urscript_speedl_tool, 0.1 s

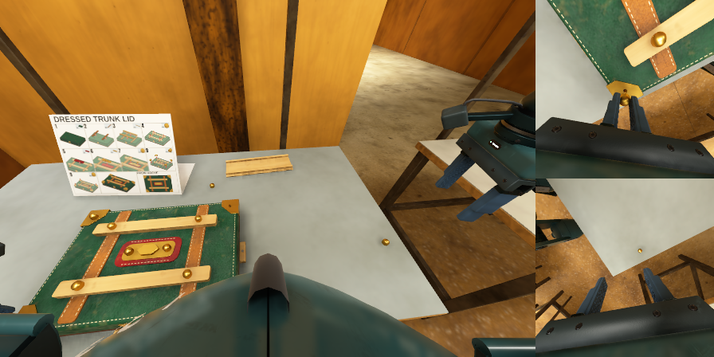R 333 246 199, 0 100 -1, 18 1 98, 64. L -509 433 52, -1 100 0, 78 1 -63, 17. Base. Head 0 45. Camera 548, 0 71 71, 100 0 0

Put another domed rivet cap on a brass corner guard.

speedl(in_tool([0.000, 0.000, 0.000, 0.00, 0.00, 0.00]), a=5) # right
rq_move(106) # right
speedl(in_tool([0.005, 0.003, 0.016, 0.00, 0.00, 0.00]), a=5) # left
rq_move(255) # left
set_base([0.000, 0.000, 0.00])
set_head([0.00, 0.00])
